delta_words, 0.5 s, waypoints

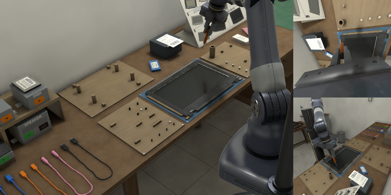R 212 832 1549, -22 96 17, 77 27 -58, 13. Camera 1816, -4 60 80, 100 7 0

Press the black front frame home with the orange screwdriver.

R left 50 down 60 near 106 tipaway 21 tipleft 28 close 13
